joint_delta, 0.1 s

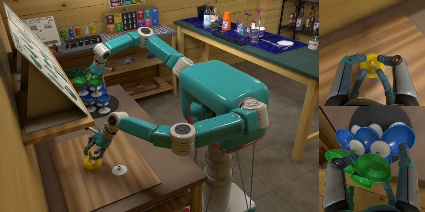R joints 123 93 -115 97 85 -82 -8, 488 -551 187, 24 -40 -89, 85 52 -1, 77, tips 0 -47 123, 78 0 121, 0 42 123, -76 0 122. L joints 92 19 -71 63 -117 58 -5, 654 -52 81, 56 -31 -77, 14 -88 45, 36, tips 0 25 123, 25 0 123, 0 -25 123, -25 0 123. Torso joints 319. Base. Camera 802 993 871, -37 -79 -49, -89 45 -5

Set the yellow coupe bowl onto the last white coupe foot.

R498500500502499502502485t500510499i500500500m500485497r500500500 L491485495476495483492495t500496500i496500500m500504500r504500500
